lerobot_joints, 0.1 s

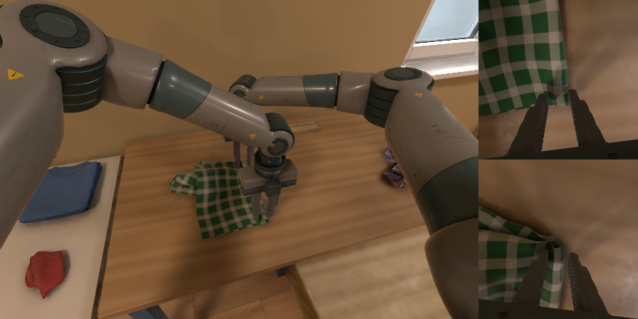R joints 94 30 -102 85 -86 80 53, 682 -178 868, 0 0 -100, 2 -100 0, 30. L joints 110 -12 -117 94 -69 59 97, 469 -175 871, 0 0 -100, 2 -100 0, 32. Torso joints 652. Base. Head -14 41. Camera 138 -23 1384, 72 -19 -66, -25 -97 0
{"right_j1.pos": 93.6, "right_j2.pos": 30.1, "right_j3.pos": -101.7, "right_j4.pos": 85.1, "right_j5.pos": -86.3, "right_j6.pos": 80.4, "right_j7.pos": 53.5, "right_grip.pos": 24, "left_j1.pos": 110.4, "left_j2.pos": -12.1, "left_j3.pos": -117.2, "left_j4.pos": 94.2, "left_j5.pos": -69.5, "left_j6.pos": 58.8, "left_j7.pos": 96.7, "left_grip.pos": 25, "t1.pos": 651.5, "forward.pos": 0.0, "left.pos": 0.0, "turn_left.pos": 0.0, "pan.pos": -14.4, "tilt.pos": 41.3}

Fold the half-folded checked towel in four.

{"right_j1.pos": 94.2, "right_j2.pos": 30.6, "right_j3.pos": -101.5, "right_j4.pos": 85.3, "right_j5.pos": -85.9, "right_j6.pos": 81.0, "right_j7.pos": 53.2, "right_grip.pos": 24, "left_j1.pos": 111.4, "left_j2.pos": -12.0, "left_j3.pos": -115.4, "left_j4.pos": 93.5, "left_j5.pos": -68.1, "left_j6.pos": 60.8, "left_j7.pos": 93.9, "left_grip.pos": 25, "t1.pos": 651.6, "forward.pos": 0.0, "left.pos": 0.0, "turn_left.pos": 0.0, "pan.pos": -14.5, "tilt.pos": 41.3}
